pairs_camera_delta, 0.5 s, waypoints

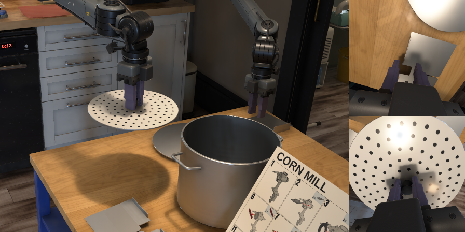R -108 -36 1305, -6 89 45, -50 36 -78, 23. L 277 -14 1634, -5 93 36, -60 -32 73, 32. Base. Camera 805, 6 -89 -45

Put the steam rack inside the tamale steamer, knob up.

R: position x=+192 y=+38 z=-52 rotation rx=+0.2 ry=-4.9 rz=-2.2 grip=-23 | L: position x=+8 y=+2 z=+2 rotation rx=-0.3 ry=+4.4 rz=+1.8 | base forward=+0 left=+0 turn_left=+0.0
